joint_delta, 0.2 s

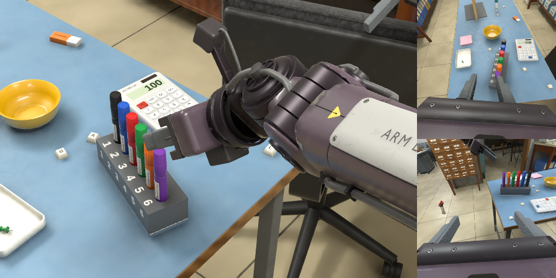R joints 40 53 -85 86 -17 34 -145, 430 -77 204, 11 92 -38, 99 -14 -4, 110. L joints 3 63 -39 103 -3 -30 -123, 537 322 224, 75 -3 -66, -17 -97 -15, 38. Torso joints 945. Camera 131 754 752, 46 -58 -67, -77 -63 1

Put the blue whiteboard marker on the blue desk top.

R500500500499500501500500 L633394518403277449558500
